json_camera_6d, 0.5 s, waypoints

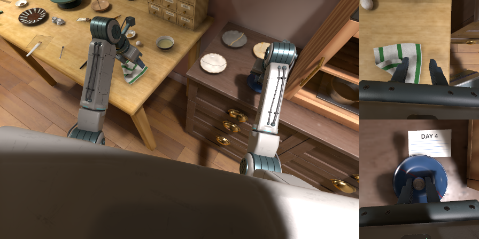R 343 -165 749, 17 16 97, 87 43 -22, 23. L -176 -238 738, 23 16 96, 80 54 -28, 41. Camera 1340, 0 -46 -89
{"right": {"position": [0.343, -0.165, 0.749], "rotation": [0.456, -0.887, 0.072, 0.874, 0.432, -0.222], "gripper": 0.023}, "left": {"position": [-0.176, -0.238, 0.738], "rotation": [0.560, -0.828, 0.006, 0.796, 0.537, -0.280], "gripper": 0.041}}

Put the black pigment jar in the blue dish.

{"right": {"position": [0.343, -0.162, 0.755], "rotation": [0.455, -0.887, 0.075, 0.874, 0.430, -0.226], "gripper": 0.038}, "left": {"position": [-0.176, -0.238, 0.738], "rotation": [0.560, -0.828, 0.006, 0.796, 0.537, -0.280], "gripper": 0.041}}
